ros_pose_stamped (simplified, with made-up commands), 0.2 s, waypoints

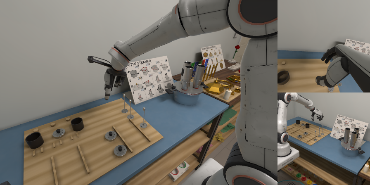R 703 99 192, 12 22 -97, 88 -48 0, 71, tips 22 20 177, 34 113 178, 9 113 178, -14 58 94, -30 56 85. Base. Camera 79 341 571, 70 -51 -50, -58 -82 2
pose: {position: {x: 0.7034, y: 0.0990, z: 0.1921}, orientation: {x: -0.854, y: -0.504, z: -0.111, w: 0.064}}
gripper: {position: 0.0715}
thumb: {thumb_x: 0.0217, thumb_y: 0.0202, thumb_z: 0.1771}
index: {index_x: 0.0340, index_y: 0.1133, index_z: 0.1780}
middle: {middle_x: 0.0091, middle_y: 0.1128, middle_z: 0.1783}
ring: {ring_x: -0.0139, ring_y: 0.0575, ring_z: 0.0936}
little: {little_x: -0.0300, little_y: 0.0557, little_z: 0.0849}
base: {forward: 0.0000, left: 0.0000, turn_left: 0.000}

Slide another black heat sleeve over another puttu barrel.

pose: {position: {x: 0.7096, y: 0.1507, z: 0.1800}, orientation: {x: -0.854, y: -0.504, z: -0.113, w: 0.066}}
gripper: {position: 0.0717}
thumb: {thumb_x: 0.0218, thumb_y: 0.0201, thumb_z: 0.1771}
index: {index_x: 0.0340, index_y: 0.1135, index_z: 0.1780}
ring: {ring_x: -0.0139, ring_y: 0.0575, ring_z: 0.0928}
little: {little_x: -0.0297, little_y: 0.0558, little_z: 0.0850}
